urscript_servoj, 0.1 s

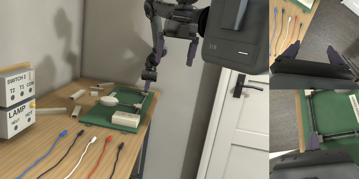R joints -7 104 -110 98 55 33 -129, 32 -551 40, 42 45 -79, 73 -68 0, 0. L joints 128 11 -97 120 -69 31 -91, 319 -21 334, 1 -3 -100, -91 42 -2, 94. Torso joints 578. Base. Camera 822 552 451, -52 -80 -29, -86 50 12
servoj([-0.1177, 1.8101, -1.9219, 1.7158, 0.9608, 0.5799, -2.2539]) # right
rq_move(255) # right
servoj([2.2272, 0.1876, -1.6898, 2.0912, -1.2057, 0.5380, -1.5953]) # left
rq_move(0) # left
set_torso([0.578])
set_base([0.000, 0.000, 0.0000])

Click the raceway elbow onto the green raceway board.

servoj([-0.1158, 1.7745, -1.9177, 1.7028, 0.9508, 0.5595, -2.2643]) # right
servoj([2.2280, 0.1904, -1.6902, 2.0940, -1.2068, 0.5389, -1.5962]) # left
set_base([0.000, 0.000, -0.0001])
